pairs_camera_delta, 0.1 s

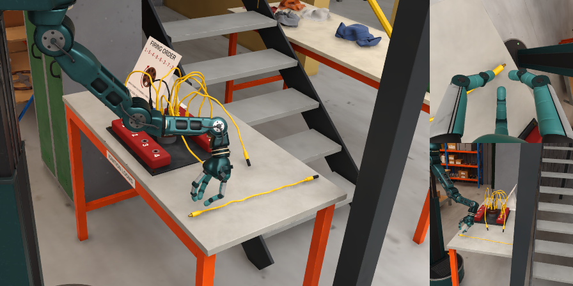R -45 184 1741, -46 87 18, -82 -50 27, 31, tips 0 -23 152, 21 12 152, -21 12 153. Base. Camera 1952, 6 -87 -50

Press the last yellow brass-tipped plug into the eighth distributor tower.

position x=-8 y=+21 z=+6 rotation rx=-0.3 ry=-0.3 rz=+0.4 grip=+1 thumb thumb_x=+0 thumb_y=+0 thumb_z=+0 index index_x=+0 index_y=+0 index_z=+0 middle middle_x=+0 middle_y=+0 middle_z=+0 | base forward=+0 left=+0 turn_left=+0.0
